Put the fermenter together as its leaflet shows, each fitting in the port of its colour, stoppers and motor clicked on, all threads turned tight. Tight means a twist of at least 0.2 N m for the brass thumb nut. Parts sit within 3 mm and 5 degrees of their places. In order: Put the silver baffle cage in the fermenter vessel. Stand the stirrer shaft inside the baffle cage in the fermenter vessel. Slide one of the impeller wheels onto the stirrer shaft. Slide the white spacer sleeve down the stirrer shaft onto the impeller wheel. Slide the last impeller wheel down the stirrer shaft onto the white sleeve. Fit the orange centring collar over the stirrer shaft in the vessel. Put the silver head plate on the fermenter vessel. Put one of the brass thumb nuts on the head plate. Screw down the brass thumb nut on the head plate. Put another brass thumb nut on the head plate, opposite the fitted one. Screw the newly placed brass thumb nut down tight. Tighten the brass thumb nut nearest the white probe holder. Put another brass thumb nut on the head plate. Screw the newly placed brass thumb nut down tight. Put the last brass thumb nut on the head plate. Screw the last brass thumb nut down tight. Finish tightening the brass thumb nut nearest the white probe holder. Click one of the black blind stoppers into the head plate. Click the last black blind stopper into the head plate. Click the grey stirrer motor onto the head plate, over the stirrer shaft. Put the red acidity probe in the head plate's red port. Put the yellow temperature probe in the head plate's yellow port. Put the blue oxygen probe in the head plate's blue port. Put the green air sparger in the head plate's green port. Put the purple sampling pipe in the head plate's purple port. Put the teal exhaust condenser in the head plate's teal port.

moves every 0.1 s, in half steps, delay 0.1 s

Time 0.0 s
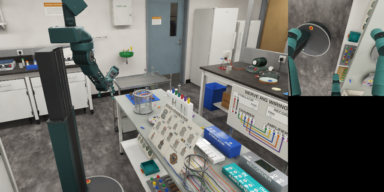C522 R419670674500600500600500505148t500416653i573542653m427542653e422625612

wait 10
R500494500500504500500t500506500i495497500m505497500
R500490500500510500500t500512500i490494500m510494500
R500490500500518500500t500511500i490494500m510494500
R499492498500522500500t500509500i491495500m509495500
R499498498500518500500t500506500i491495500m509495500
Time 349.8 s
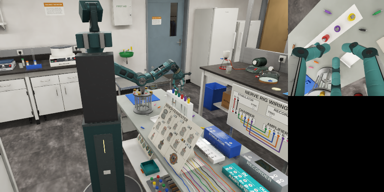C522 R577648649524597503430519431029t500477652i520512653m480511652e492614611

R517532527501502488500
R507524510
R501514502501500497500
hold
hold
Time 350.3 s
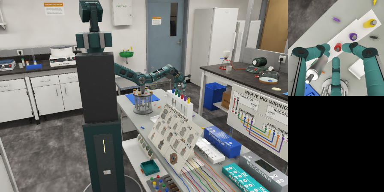C522 R581655654530595504430525433029t500477652i520512653m480511652e491614613

hold
R500510500
R500522500
R499532498
R500534500
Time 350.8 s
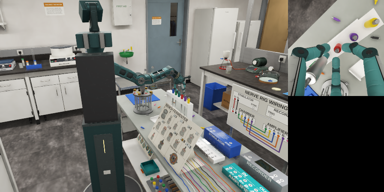C522 R581659654530595504430525433029t500477652i520512653m480511652e491615612

R500528500
R500520500
hold
R500502500
hold
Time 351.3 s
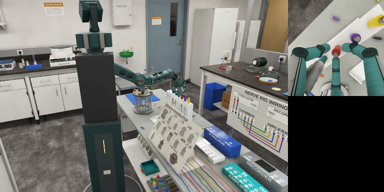C522 R581663654531595504430525433029t500477652i520512653m480511652e491615612

hold
Rt500504500i495497500m504498500
hold
Rt500504500m504498500
Rt500504500i495497500m504497500
Rt500504500i495497500m504498500
Rt500504500i495497500m505497500
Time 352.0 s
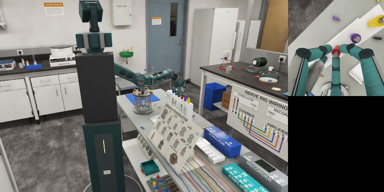C522 R581663654531595504430525433018t500483652i514508653m485509653e491615612

Rt500503499i494497497m505497498
Rt500511494i484491490m515491491
Rt500518489i475486482m524486483
Rt500520488i474485480m526485480
R500488500i474485481m525485482
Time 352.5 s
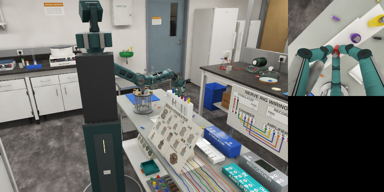C522 R581663654530595504430525433013t500485651i512507652m487508652e491615612

R500470500
R500442500
R500416500
R500398500
R500392500
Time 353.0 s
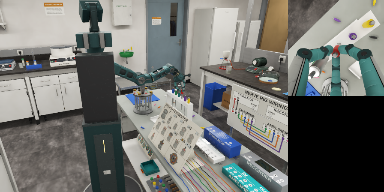C522 R580647654531595504431525433013t500485651i512507652m487508652e492612613

R502392499
R500398500
R500404500
R500412500
R500412500
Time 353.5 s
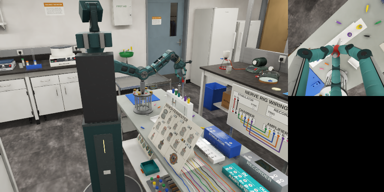C522 R581621654531595504431525433013t500485651i512507652m487508652e497601615

R499404498
R496400500
R492402502
R485416505
R473432508500498500500
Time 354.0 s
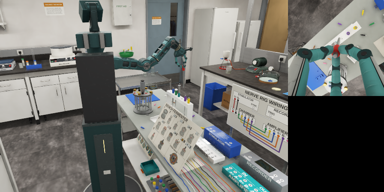C522 R579596654531595504430525433013t500485651i512507652m487508652e501586618

R459454515501496502500
R443474520501494502500
R428498525499492503500
R417516530499492503500
R409530532499492503500
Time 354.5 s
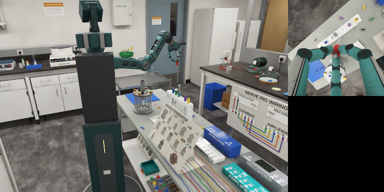C522 R563591660529595506434525429013t500485651i512507652m487508652e497591623

R405536534499490503500
R405538534499488503500
R405536534497488504500
R405538534498488505500
R405538534500488504500
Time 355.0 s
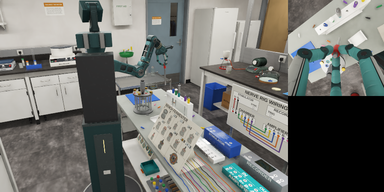C522 R538600668527596508441523422013t500485651i512507652m487508652e486606630

R405538534499486503500
R404536535499486503500
R404536532497486504500
R406536531497484504500
R419534530499486503500
